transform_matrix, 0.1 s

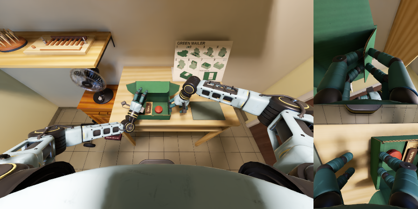R 452 -122 944, 0 18 -98, 2 98 18, 50, tips 18 -33 131, 19 33 131, -19 33 131, -19 -33 131. L 519 79 1036, 87 -38 30, -33 0 95, 0, tips 18 10 130, 19 -3 130, -19 -7 132, -19 5 130. Base. Head 0 58. Camera 118 0 1525, 53 0 -85, 0 -100 0
right matrix: -1.000 0.017 0.003 0.452 0.017 0.983 0.182 -0.122 0.000 0.182 -0.983 0.944; gripper: 0.050; thumb: 0.018 -0.033 0.131; index: 0.019 0.033 0.131; middle: -0.019 0.033 0.131; ring: -0.019 -0.033 0.131
left matrix: 0.360 -0.326 0.874 0.519 0.924 -0.001 -0.381 0.079 0.125 0.946 0.301 1.036; gripper: 0.000; thumb: 0.018 0.010 0.130; index: 0.019 -0.003 0.130; middle: -0.019 -0.007 0.132; ring: -0.019 0.005 0.130
base: 0.000 0.000 0.000
head: 0.001 1.011

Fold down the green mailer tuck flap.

right matrix: -1.000 0.017 -0.001 0.452 0.017 0.986 0.168 -0.122 0.004 0.168 -0.986 0.940; gripper: 0.048; index: 0.019 0.032 0.132; middle: -0.019 0.032 0.131
left matrix: 0.375 -0.266 0.888 0.514 0.921 0.002 -0.389 0.080 0.102 0.964 0.246 1.035; thumb: 0.018 0.004 0.128; index: 0.019 0.003 0.126; middle: -0.019 0.003 0.127; ring: -0.019 -0.003 0.126
